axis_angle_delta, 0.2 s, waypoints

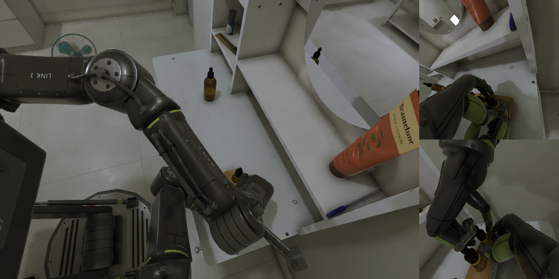R 571 -65 38, 87 13 -48, 15 -99 0, 8, tips 16 30 124, 16 62 125, 7 44 71, -10 40 63, -21 39 57. L 576 -63 74, 0 0 -100, -73 -68 0, 29, tips 15 -25 124, 24 -68 125, 6 -69 125, -10 -40 66, -21 -39 59. Base. Camera 428 -161 594, 13 50 -86, 98 -19 4

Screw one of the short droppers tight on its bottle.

right position: 0.0 0.0 -0.3; rotation: -0.16 0.82 0.54 0.8; gripper: 0.0; thumb: 0.4 4.1 -2.2; index: 0.8 -4.1 -2.5; middle: 0.0 0.0 -0.3; ring: 0.0 0.0 -0.3; little: 0.1 0.0 -0.1
left position: 0.0 0.0 0.0; rotation: -0.92 -0.33 -0.23 0.2; gripper: 2.8; thumb: 0.0 0.0 0.0; index: 0.0 0.0 0.0; middle: 0.0 0.0 0.0; ring: 0.0 0.0 0.0; little: 0.0 0.1 0.0
base: 0.0 0.0 0.0
